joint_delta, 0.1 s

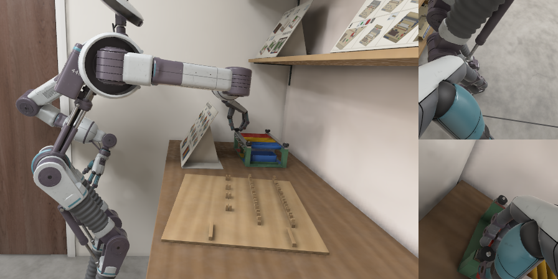R joints 112 13 -96 89 50 -89 100, 794 115 945, 0 -1 -100, 94 -35 0, 24, tips 20 35 153, 34 80 154, 9 79 154. L joints -34 35 8 128 50 -87 -62, -4 355 619, -53 33 -78, -1 92 40, 119, tips 21 14 152, 30 -130 154, 6 -130 154. Torso joints 455. Base. Camera -114 -1417 1280, 42 88 -23, 91 -42 6

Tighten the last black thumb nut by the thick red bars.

R500500500500500500501512t501494500i500507500m500507500 Li500500500m500500500 B500500500
